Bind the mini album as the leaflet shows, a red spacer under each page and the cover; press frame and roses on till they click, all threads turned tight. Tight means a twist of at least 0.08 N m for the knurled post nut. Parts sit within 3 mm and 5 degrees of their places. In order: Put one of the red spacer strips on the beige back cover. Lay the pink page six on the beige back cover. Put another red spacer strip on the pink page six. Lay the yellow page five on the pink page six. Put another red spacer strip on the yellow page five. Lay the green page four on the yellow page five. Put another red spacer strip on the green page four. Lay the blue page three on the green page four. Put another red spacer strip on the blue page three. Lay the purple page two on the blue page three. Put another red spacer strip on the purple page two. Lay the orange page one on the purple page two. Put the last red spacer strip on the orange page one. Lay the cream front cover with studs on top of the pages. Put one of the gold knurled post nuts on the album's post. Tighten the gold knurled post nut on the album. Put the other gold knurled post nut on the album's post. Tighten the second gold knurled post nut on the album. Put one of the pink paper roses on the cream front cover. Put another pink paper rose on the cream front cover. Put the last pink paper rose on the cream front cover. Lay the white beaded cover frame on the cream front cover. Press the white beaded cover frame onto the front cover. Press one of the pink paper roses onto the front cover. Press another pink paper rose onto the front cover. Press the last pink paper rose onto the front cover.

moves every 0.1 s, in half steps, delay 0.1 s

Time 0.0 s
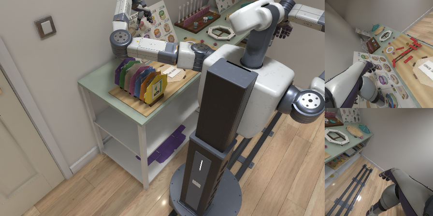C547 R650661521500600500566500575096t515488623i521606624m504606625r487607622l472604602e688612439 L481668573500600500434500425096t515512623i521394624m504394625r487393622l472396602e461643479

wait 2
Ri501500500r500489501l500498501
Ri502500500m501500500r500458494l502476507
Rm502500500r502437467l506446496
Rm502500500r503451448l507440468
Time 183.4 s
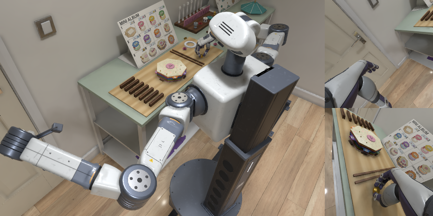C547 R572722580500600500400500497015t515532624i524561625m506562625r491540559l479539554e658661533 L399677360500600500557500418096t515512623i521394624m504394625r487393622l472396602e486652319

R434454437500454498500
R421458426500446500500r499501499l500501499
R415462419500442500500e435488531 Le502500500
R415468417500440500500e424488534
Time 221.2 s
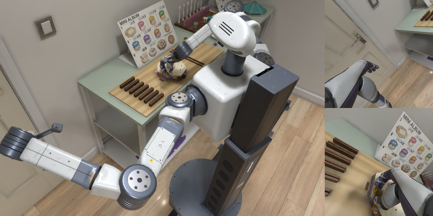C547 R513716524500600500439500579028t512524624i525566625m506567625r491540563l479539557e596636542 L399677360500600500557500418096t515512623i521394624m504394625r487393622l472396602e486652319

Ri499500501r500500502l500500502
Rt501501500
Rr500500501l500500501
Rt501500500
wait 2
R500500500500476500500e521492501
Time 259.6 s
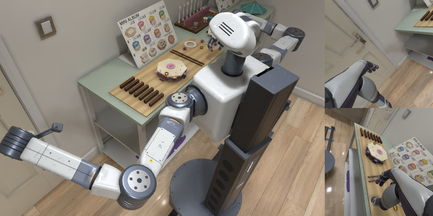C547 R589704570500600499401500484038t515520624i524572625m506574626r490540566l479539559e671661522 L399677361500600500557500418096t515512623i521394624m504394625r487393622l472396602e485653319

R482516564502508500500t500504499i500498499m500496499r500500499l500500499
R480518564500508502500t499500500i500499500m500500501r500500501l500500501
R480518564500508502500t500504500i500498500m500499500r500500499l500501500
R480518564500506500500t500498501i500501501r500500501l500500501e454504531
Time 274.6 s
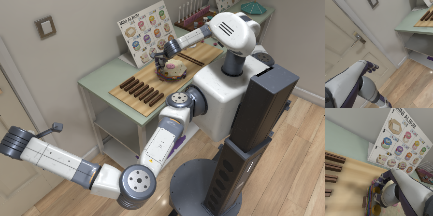C547 R504716532499600500466500594013t515532624i524560625m505559624r490543556l478542551e590652543 L399677361500600500557500418096t515512623i521394624m504394625r487393622l472396602e485653319

R500498500500616498500e405504461
R500498498501614496500e407472452
R500498498499616496500e414452446
R502498500499612496500t502511497i499495499m500496499e421450444
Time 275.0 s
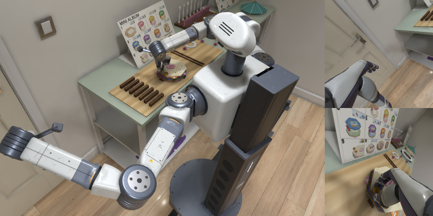C547 R504716531499600500540500592013t515531624i524560625m505559624r490543556l478542551e572652536 L399677361500600500557500418096t515512623i521394624m504394625r487393622l472396602e485653319

R502498500500586498500t501504499i499498499m500499499e447470459
R500496500500556498500t500499500i500501500m500501500e467484473
Rt500497500i500503500m500503500
R500498500498508500500t500496500i500504500m500504500
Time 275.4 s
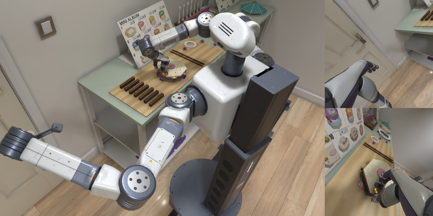C547 R504716531500600500580500560017t514530624i524562625m505561624r490543556l478542551e561645528 L399677361500600500557500418096t515512623i521394624m504394625r487393622l472396602e485653319

R501500498500502500500
Rm500503500r500499501l500500501
Ri500502500m500503500r500497503l500499504
Rm501503501r500498506l500499503
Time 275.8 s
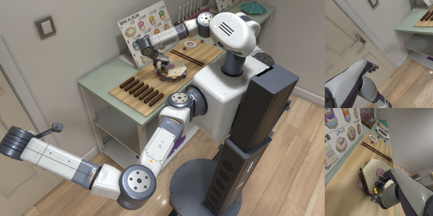C547 R504716531500600500581500559024t514526624i524565625m505565624r490542557l478541552e561645528 L399677361500600500557500418096t515512623i521394624m504394625r487393622l472396602e485653319

R500500500500476500500i500502501r500500505l501498505
R500500502500436500500r500500503l500500503e526472513
R500500502500402500500m500501500r500500502l500500503
R502500500500388500500r500500502l500500502
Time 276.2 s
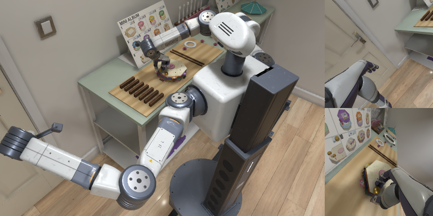C547 R504716532500600500563500577026t514526624i524568626m506567625r490541562l478540557e562643529 L399677361500600500557500418096t515512623i521394624m504394625r487393622l472396602e485653319

R500500500500386500500r500500502e569464531
R500500500500386500500r500500502
R500498500500386500500l501500501e586476533
R502500500500386500500r500499501
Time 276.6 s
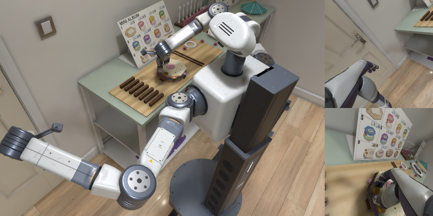C547 R504716531500600500482500598027t514526624i524568626m506568625r490541565l478540559e579635536 L399677361500600500557500418096t515512623i521394624m504394625r487393622l472396602e485653319

R502498500498388500500r500499501e596496531
R500500500498388500500l500499501
R500500502500394500500e578504519
R500500502500406502500e560492509
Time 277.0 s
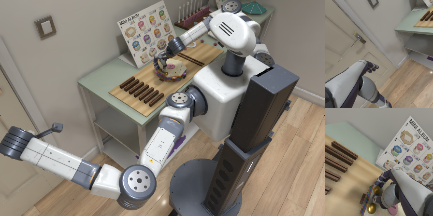C547 R504716531501600500425501566027t514526624i524568626m506568625r490540566l479539560e593635541 L399677361500600500557500418096t515512623i521394624m504394625r487393622l472396602e485653319

R500500502498416500500
R498500500498422500500e522488499
R497498503499430502500
R497498503499434502500e522546515
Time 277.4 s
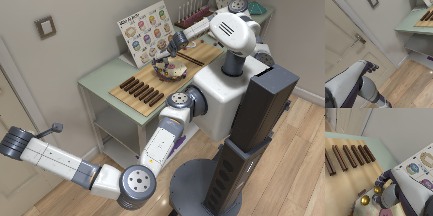C547 R504716531501600500401501515027t514526624i524568626m506568625r490540566l479539560e601633542 L399677361500600500557500418096t515512623i521394624m504394625r487393622l472396602e485653319

R499498502500436502500e531592526
R500502502500428500500e518620525
R502502501500422500500e504626516
R500500502500414500500e476610504
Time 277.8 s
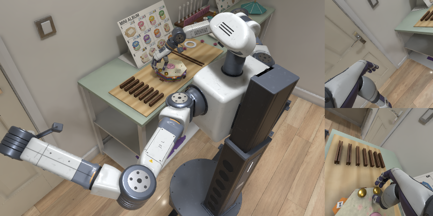C547 R504716531500600500404500471027t514526624i524568626m506568625r490540566l479539560e606647545 L399677361500600500557500418096t515512623i521394624m504394625r487393622l472396602e485653319

R500500500500402500500
R498500500500390502500
R500502498500384502500
R498500499500396500500t501504500i500494499m500496500
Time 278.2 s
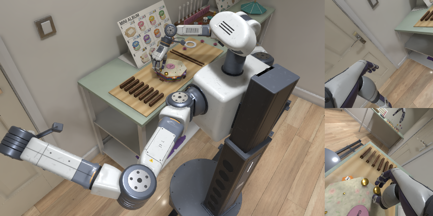C547 R504716532500600500451499413027t514526624i524568626m506568625r490540566l479539560e593666544 L399677361500600500557500418096t515512623i521394624m504394625r487393622l472396602e485653319

R498500499502424500500e425496478
R498500500502456500500t500504500i500494500m500496500
R500498502502480500500t500499500i500496500m500495500
Ri500496500
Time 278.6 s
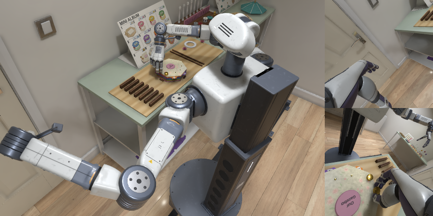C547 R504716531500600499485499401019t515529624i524561625m506563625r490540566l479539560e583666541 L399677361500600500557500418096t515512623i521394624m504394625r487393622l472396602e485654319

Ri499500500m500495500
R498500500502518500500t500502500i499499500m500499500
R498502500502556500500t501509498i499495498m500497498r500501499l500501498
R500502502500592500500t501513497i499493498m500496498r500500497l501500497e590492526
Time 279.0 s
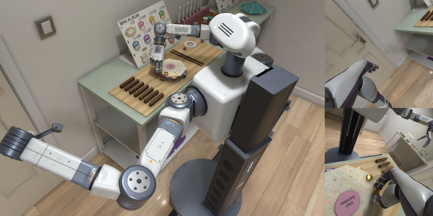C547 R503716531500600501472501404016t515529624i524560625m506560625r490540566l478539560e586665542 L399677361500600500557500418096t515512623i521394624m504394625r487393622l472396602e485654319

R502500501500610500500t501513497m500496498l501500497
R502498500500610500500t502513497i499493498m500495498r500500497l501501497
R501500498499604502500t503513496i498491497m499493497r500500497l501500497e575458513
R501500498499594502500t503514496r500500497l500500498
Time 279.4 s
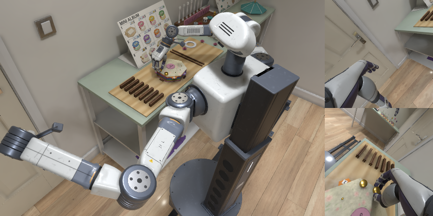C547 R503716532501600501421501439014t514531624i524560625m506560625r490540562l479540556e599663545 L399677361500600500557500418096t515512623i521394624m504394625r487393622l472396602e485653319

R501498498500586502500r500500497l500500498
R501498498500580500500m500494497r500500497l500500498e514438497
R500498498500576500500e501434494
R500500498500576500500t504514495r500501498l500501498
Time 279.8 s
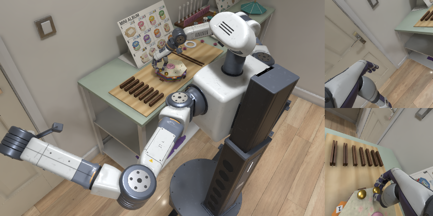C547 R504716532500600500400500491014t514531624i523560625m506559624r491540559l479540553e607652546 L399677361500600500557500418096t515512623i521394624m504394625r487393622l472396602e485653319

R500500498500578500500
R500500498502582500500e468486495
R500500498502590500500r499501499l500501499
R498498499502604500500e432492489
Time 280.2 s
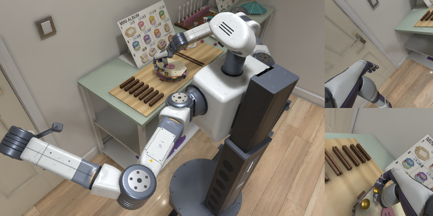C547 R504716532500600499413500550014t514531623i523560625m506559624r490541557l478541551e602645545 L399677361500600500557500418096t515512623i521394624m504394625r487393622l472396602e485653319

R498498499502612500500
R498498499502616500500i499491497r500502499e400498476
R498498499502616500500
R498498499501616498500e397508464
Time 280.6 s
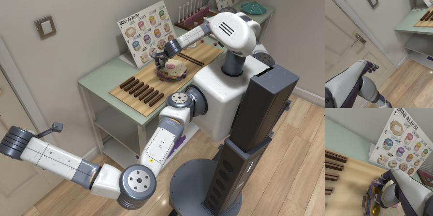C547 R504716532499600499462500593014t514531623i524559625m506559624r490542556l478541551e590645542 L399677361500600500557500418096t515512623i521394624m504394625r487393622l472396602e485653319

R498498499501614498500
R498498499501616498500e413524461
R498500499500616498500e420510457
R498498499500612498500t504513496i498493497m500496498e425480450
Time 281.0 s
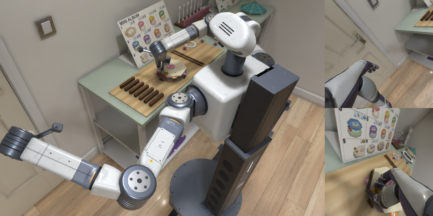C547 R504716531499600500538500593013t514531623i524559625m506559624r490543556l478541551e572648536 L399677361500600500557500418096t515512623i521394624m504394625r487393622l472396602e485653319

R498498500500590498500t502505499i499497499m500498499e441474456
R496498501500560498500t500499500i500501500m500501500e462482470
R498498500500530498500t500497500i500502500m500502500
Rt500495500i500504500m500504500
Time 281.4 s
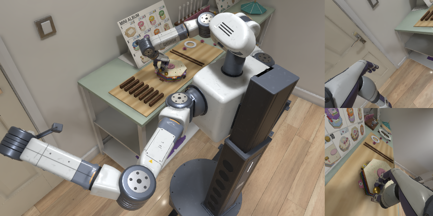C547 R503716531500600500580500561017t514529624i524561625m506561625r490543556l478541551e561645528 L399677361500600500557500418096t515512623i521394624m504394625r487393622l472396602e485653319

hold
Rt500499500i500504500m500503500
Rt501500500i500504500m500503500r500499502l501498503
R500500500500484500500t501500501m500503501r500498506l500498505
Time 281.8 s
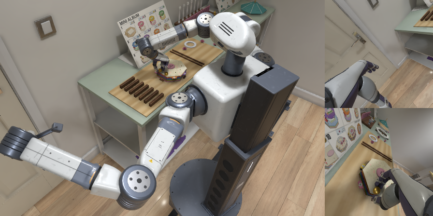C547 R503716531500600500581500559024t514526624i524565625m506565624r490543556l478541551e560645527 L399677361500600500557500418096t515512623i521394624m504394625r487393622l472396602e485653319

R500500500500444500500r500499504l500499504e523474511
R500500502500408500500r500497504l500500502
R502498500500388500500m500501500r500498504l501500502
R502500500500386500500e569466533
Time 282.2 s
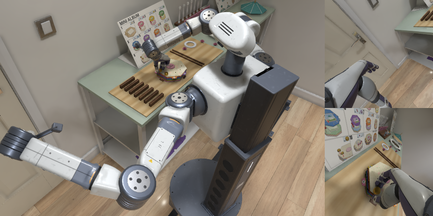C547 R503716532501600500551500586027t514526624i524568625m506567625r490540562l478540556e564641529 L399677361500600500557500418096t515512623i521394624m504394625r487393622l472396602e485653319

R500500500500386502500l500500502
R500500500500388500500r500501501l500500502e586476535
R500498500498386500500r500501501e592482534
R500498500498386500500r500501501
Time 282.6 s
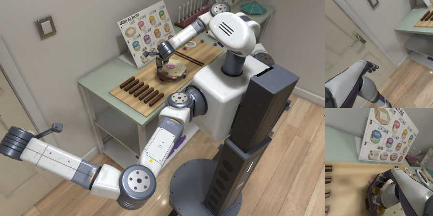C547 R503716531500600500477500597027t514526625i524568625m506568625r490540565l478539558e578636536 L399677361500600500557500418096t515512623i521394624m504394625r487393622l472396602e485653319

R502500500498386500500r500500501l500500501e597500529
R502502501500390502500r500500501
R500500502500402502500e564498512
R500500502498414500500e542486503
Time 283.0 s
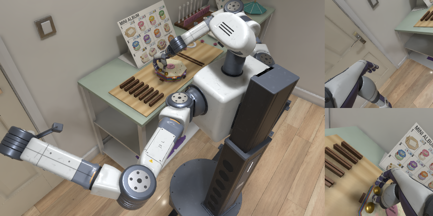C547 R504716531500600500413500549027t514526625i524568625m506568625r490540566l478539559e599635542 L399677361500600500557500418096t515512623i521394624m504394625r487393622l472396602e485653319

R499498502498422500500
R499500502498430500500
R497500503500434502500e522538513
R499500502500436502500e523578521
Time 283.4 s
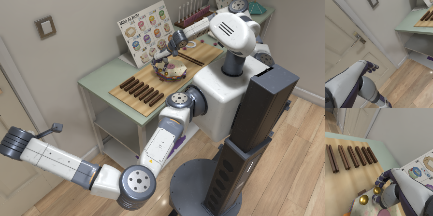C547 R504716531501600500400501507027t514526625i524568625m506568625r490540566l478539559e602634542 L399677361500600500557500418096t515512623i521394624m504394625r487393622l472396602e485653319

R499500502500430502500e522612524
R500500502500424500500e506626517
R500500502500416500500e483618506 Le500502500
R502502501500404500500
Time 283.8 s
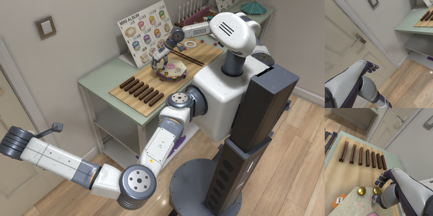C547 R503716531500600500408500461027t514526625i524568625m506568625r490540566l478539559e605652546 L399677361500600500557500418096t515512623i521394624m504394625r487393622l472396602e485653319

R500502500500392500500
R498500499500384500500
R498500499500392500500t501506500i500495500m500495500e398510475
R498498499500418500500
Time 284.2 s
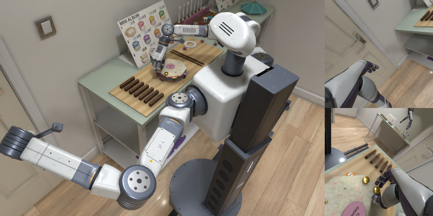C547 R504716531500600499456500410027t514526625i524568625m506568625r490540566l478539559e593666544 L399677361500600500557500418096t515512623i521394624m504394625r487393622l472396602e485654319

R500500500502450500500t500505500i500495500m500495500
R500498500502476500500t500500499i500495500m500495500
Ri500495500m500495500
Rm500497500
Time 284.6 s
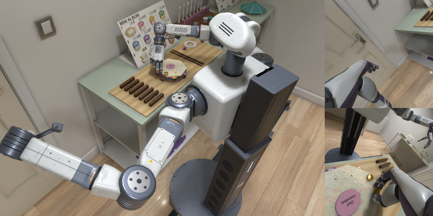C547 R503716531500600499486499401017t515529624i524561626m506561626r490540566l478539559e581666541 L399677361500600500557500418096t515512623i521394624m504394625r487393622l472396602e485654319

R500500500500510500500t500509499i499497499m500498499r500500499
R500502502502548500500t501516496i498495497m500496497r500500497l501500498
R500502502502586500500t502520494i498493497m500494496e584494526
R502500500500610500500r500500497l501501497
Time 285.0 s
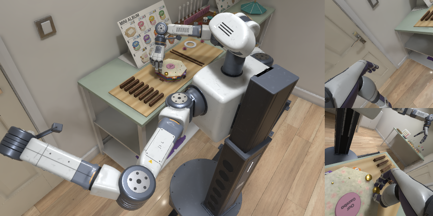C547 R503716532501600501459501409014t515532624i524561625m506560625r490540564l479539558e589666543 L399677361500600500557500418096t515512623i521394624m504394625r487393622l472396602e485654319

R501498498499612502500t502516495i499491497m500493497r500500497e595476521
R500498498499604502500m500492497r500500497l500500498e579458514
R500498498500594502500t503516495i498491497r500500497l500500498
R500498498500588500500e535438502
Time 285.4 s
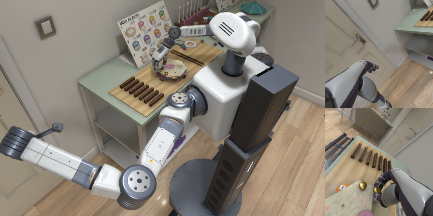C547 R504716532500600500414500450013t514532624i525560625m506560625r490540561l479540555e602661546 L399677361500600500557500418096t515512623i521394624m504394625r487393622l472396602e485654319

R500498498500582500500t504516495r500501497l500501498
R500498498498578500500e503460497
R500500498500580500500l500501498e498486499
R500500498500584500500t505516495r499501498l500501498
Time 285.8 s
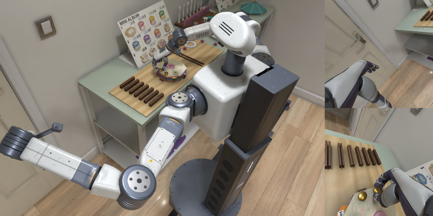C547 R504716531500600500400500508013t514532624i524560625m506560625r490541558l478541553e607651546 L399677361500600500557500418096t515512623i521394624m504394625r487393622l472396602e485654319

R498498499500588500500
R498498499500598500500
R498500499502608500500r500502499e426502491
R498500499502614500500
